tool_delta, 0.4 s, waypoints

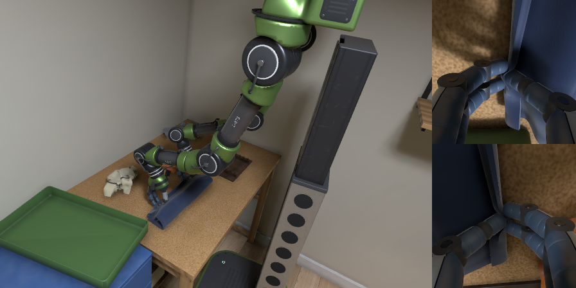R -38 901 1116, -3 100 2, -87 -4 50, 0, tips 0 -6 143, 12 8 147, -12 8 146. L -143 902 932, -3 100 3, 87 4 -49, 0, tips 0 9 145, 12 -4 146, -12 -5 147. Base. Camera 939, 7 52 85, 99 -13 0

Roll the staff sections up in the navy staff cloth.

R499503501499500500500t500501498i500499497m500499498 L500496500t500497496i500500497m500501497 B500500500
